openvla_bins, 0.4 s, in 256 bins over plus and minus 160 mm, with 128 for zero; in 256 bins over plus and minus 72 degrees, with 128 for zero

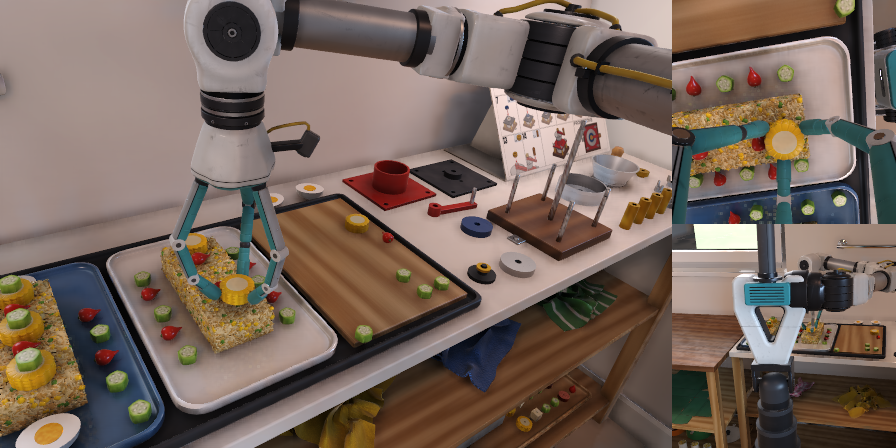R -116 72 597, -8 85 51, -8 51 -86, 36, tips 0 -24 199, 21 12 200, -22 12 199. Camera 458, 9 -86 -51

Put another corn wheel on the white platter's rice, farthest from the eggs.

128 132 131 128 128 128 30 128 128 128 128 128 128 128 128 128
